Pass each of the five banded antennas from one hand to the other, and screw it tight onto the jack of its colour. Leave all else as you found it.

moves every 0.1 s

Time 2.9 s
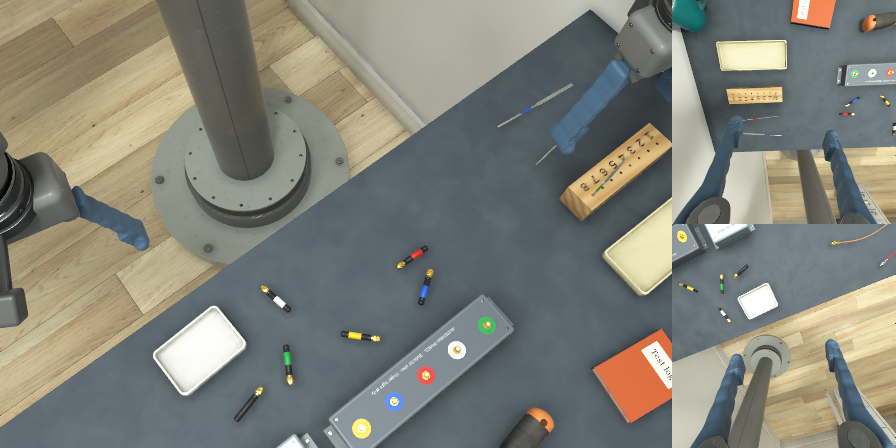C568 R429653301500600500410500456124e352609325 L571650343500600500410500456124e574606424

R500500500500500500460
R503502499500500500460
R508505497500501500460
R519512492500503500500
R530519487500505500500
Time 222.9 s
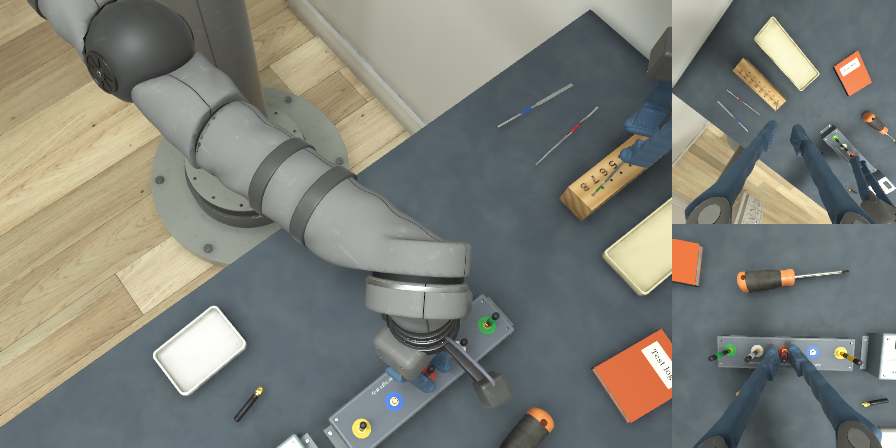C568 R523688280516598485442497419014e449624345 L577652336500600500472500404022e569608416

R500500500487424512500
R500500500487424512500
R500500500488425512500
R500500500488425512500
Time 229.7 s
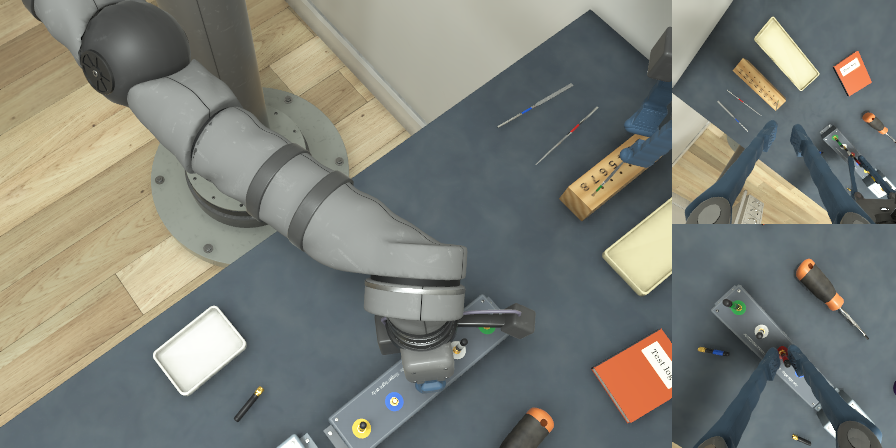C568 R523691280516597484519481404014e448624344 L577652336500600500472500404022e569608416

R500503500487425512500
R500503500487425512500
R500503500487425512500
R501503500487424512500
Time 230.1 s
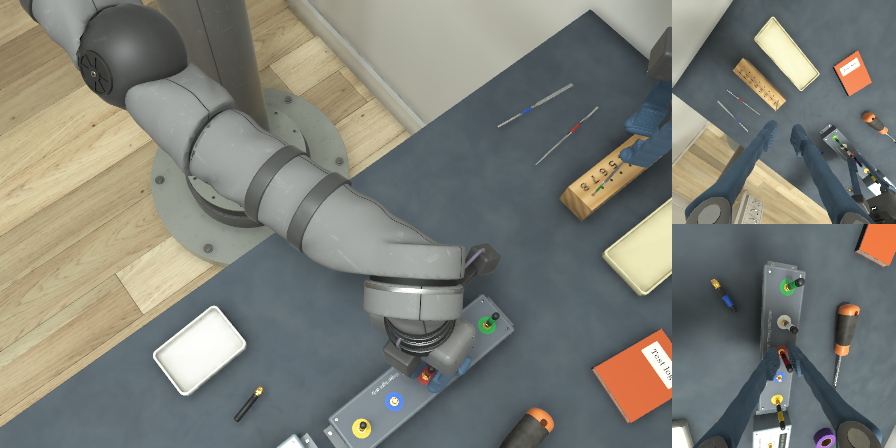C568 R523692280517597484584478450014e448625344 L577652336500600500472500404022e569608416

R500503500487424512500
R500503500487425512500
R500503500487425512500
R500503500487425512500
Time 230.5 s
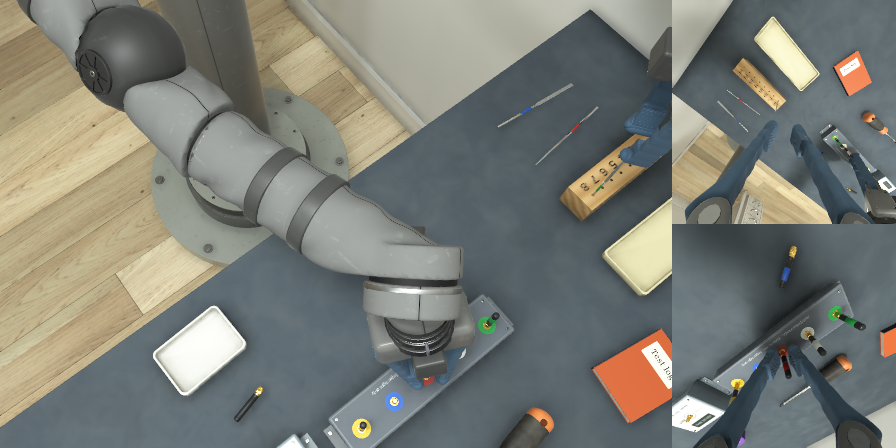C568 R523693280517597484597486519014e447625343 L577652336500600500472500404022e569608416

R500503499487426512500
R500502499488431511500
R500502499489440509486
R500501500492459506500
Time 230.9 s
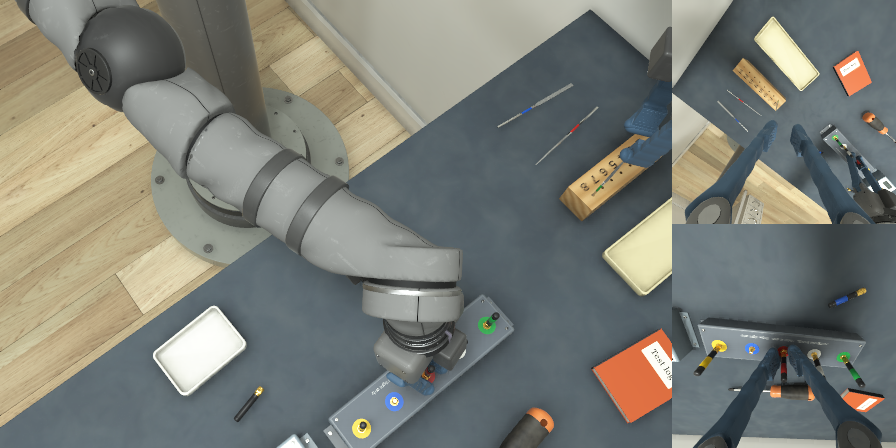C568 R523694280517597484558503581014e447625343 L577652336500600500472500404022e569608416

R500501500496477504500
hold
R500501500500499501500
R500501500502512498500
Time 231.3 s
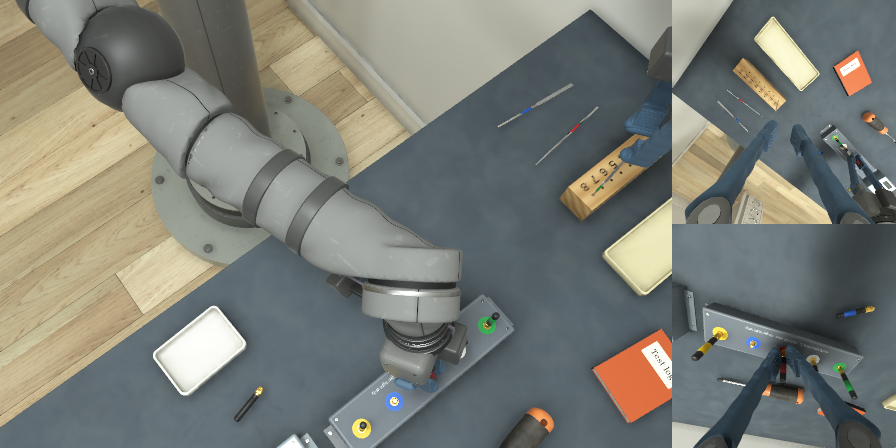C568 R523694280517597484542508591006e447624343 L577652336500600500472500404022e569608416

R500501500504525495500
R500501500507540493500
R500501500509550491500
R500500501510557491500
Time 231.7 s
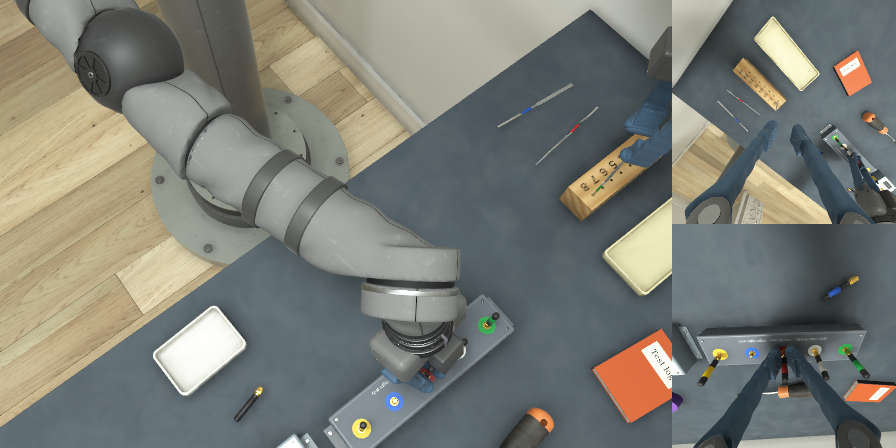C568 R523694280517597484569500572006e447625343 L577652336500600500472500404022e569608416

R500500501511559490500
R500500501511560490500
R500500501511560489500e499499499
R500501500511561490500
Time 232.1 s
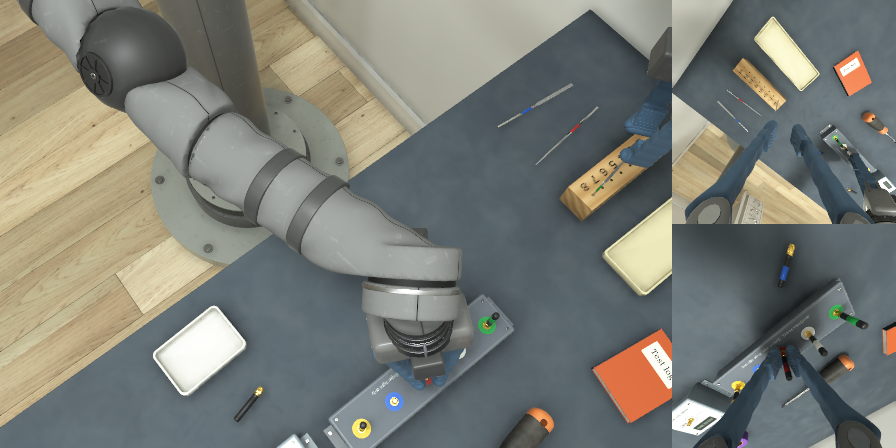C568 R523694280517597483598484509007e447626344 L577652336500600500472500404022e569608416

R500501500511561489500
R500501500511561489500
R500501500511560489500
R500501500511560489500
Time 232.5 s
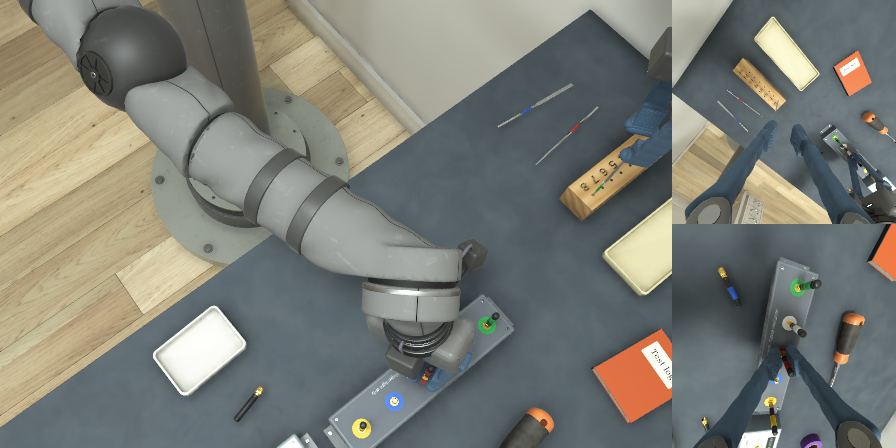C568 R523694280517597484581477446007e447625344 L577652336500600500472500404022e569608416

R500501500511560490500
R500501500510560490500
R500501500510561490500
R500501500510561490500
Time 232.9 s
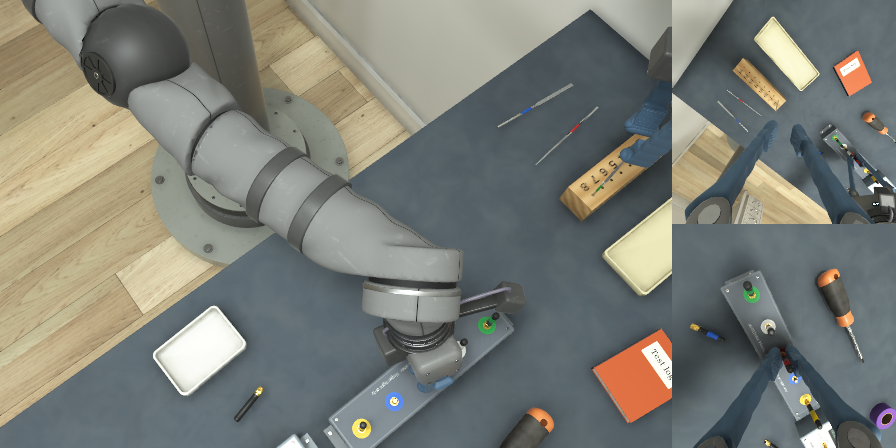C568 R523694280517597484537478410007e448626344 L577652336500600500472500404022e569608416

R500501500511561489500
R500501500511560489500
R500501500511560489500
R501501500510561490500
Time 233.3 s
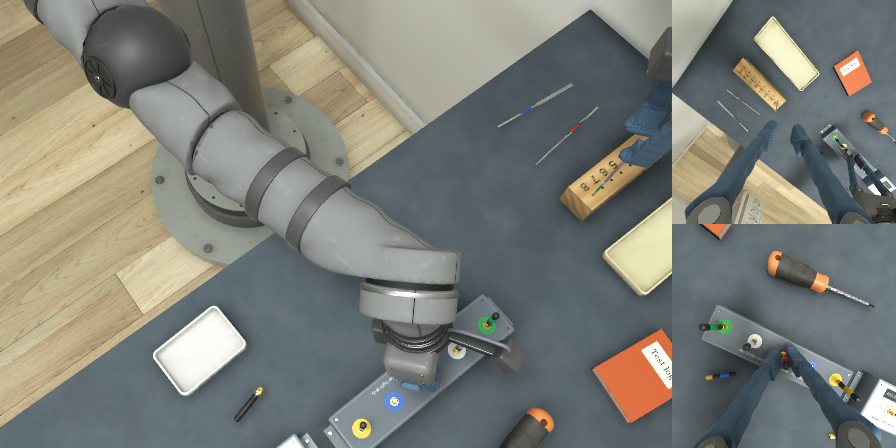C568 R523694280518597484465491407007e448626345 L577652336500600500472500404022e569608416

R501502500510561490500
R501502500510561490500
R500502500511561490500
R500502501511561489500
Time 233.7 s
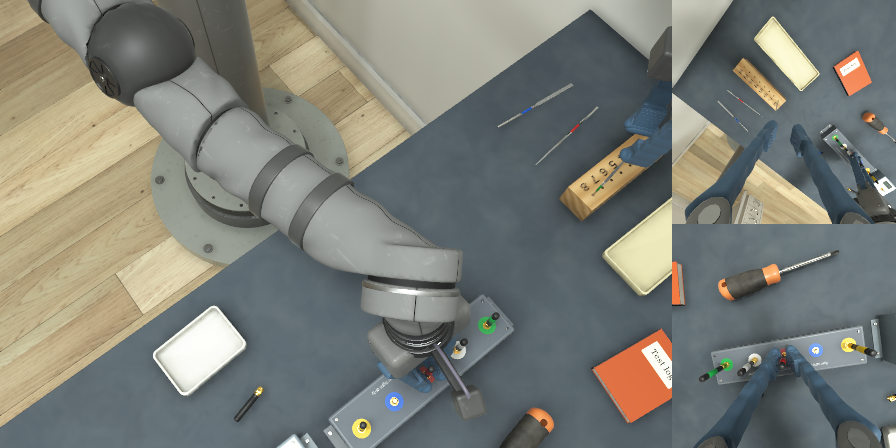C568 R523694280517597483416506447007e449627346 L577652336500600500472500404022e569608416

R500502501511560489500
R500503501511560489500
R501503500511560489500
R501503500511561489500
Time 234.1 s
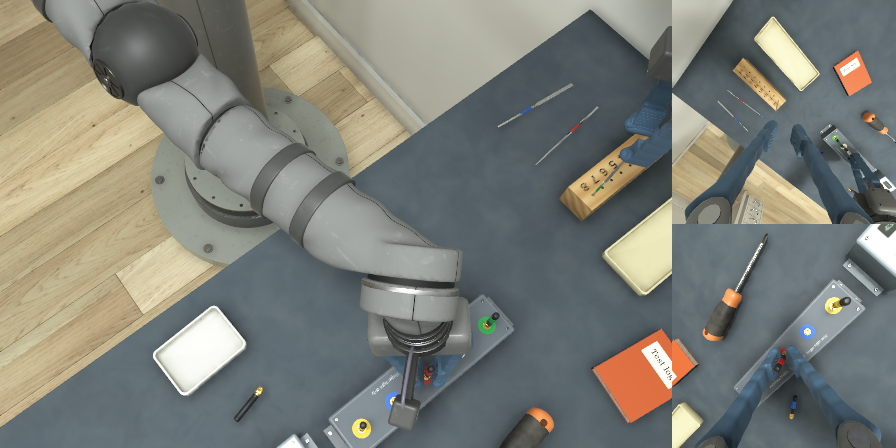C568 R523694280517597483402519509007e449628347 L577652336500600500472500404022e569608416

R500503500511560489500e500499500
R500503500510556490500e499501499
R500503500509548491500
R500502500506533494500
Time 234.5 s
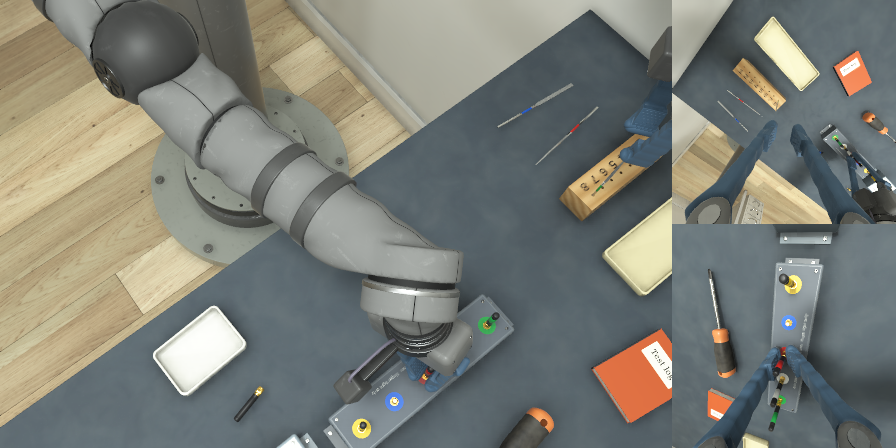C568 R523694280517597484425524562007e450627347 L577652336500600500472500404022e569608416

hold
R500501500501508499500
hold
hold
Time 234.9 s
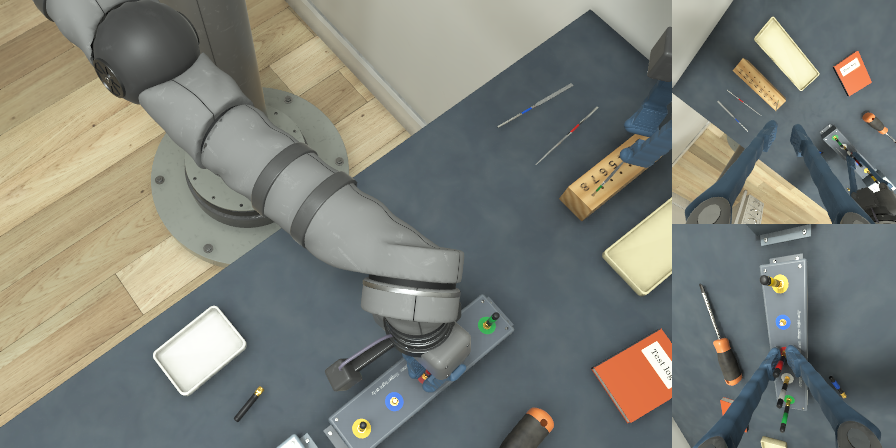C568 R523694280517597484433524570007e450627347 L577652336500600500472500404022e569608416

hold
hold
R500501500500500500511
hold
hold
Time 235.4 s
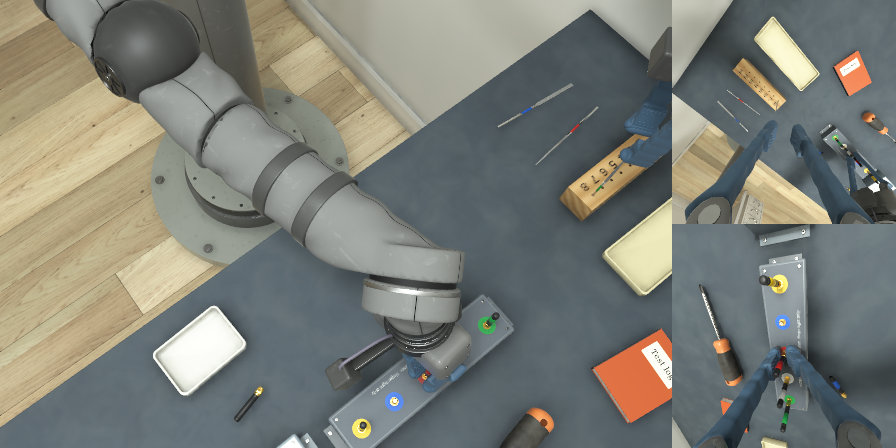C568 R523694280517597484434523571013e450627347 L577652336500600500472500404022e569608416

hold
hold
hold
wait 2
R499499500499492501500
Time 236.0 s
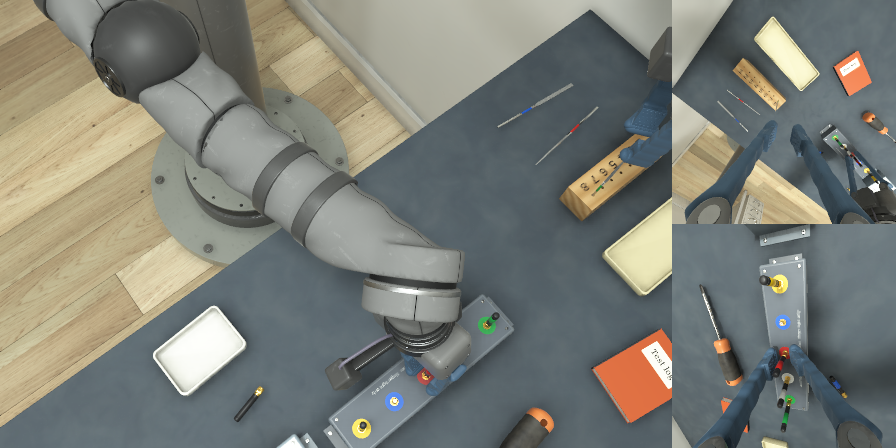C568 R523694280517597483434524571017e450627347 L577652336500600500472500404022e569608416

R499496500498485502500
R499493500497476504500
R500490499496471505500
R501488499495468506500
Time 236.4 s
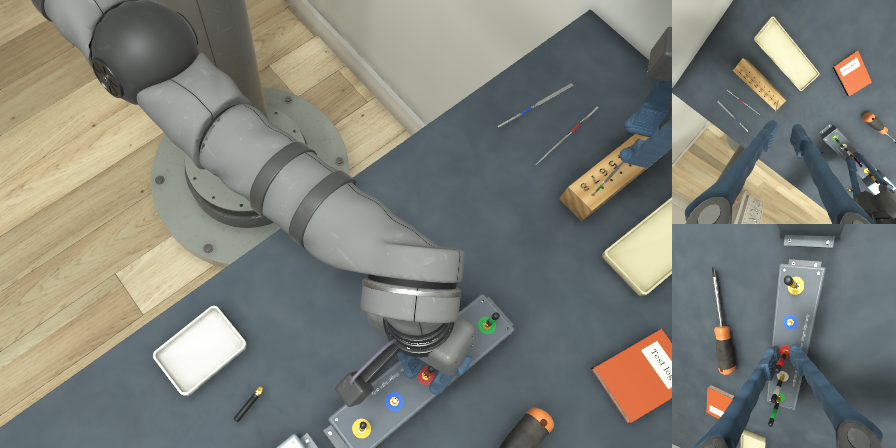C568 R523693280517597484420523556018e449627346 L577652336500600500472500404022e569608416

R500488500495468506500
R500489500495470506500
R500490500496474505482
R500493500497482503500
